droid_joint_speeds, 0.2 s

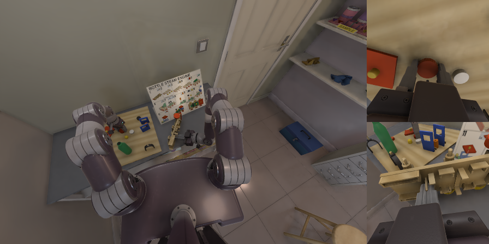R joints 8 65 30 111 -63 -76 -26, 360 -38 65, 40 81 -42, 89 -45 0, 4. L joints 20 59 33 50 0 38 -36, 517 356 22, -1 0 -100, -27 -96 0, 43. Torso joints 796. Base. Camera 11 -12 836, 51 -10 -85, -19 -98 0

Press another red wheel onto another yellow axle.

[0.00, 0.00, 0.00, 0.00, 0.00, 0.00, -0.01, 1.00, 0.00, -0.21, 0.03, 0.13, 0.00, 0.05, -0.13, 0.65, 0.001, 0.000, 0.000, 0.00]
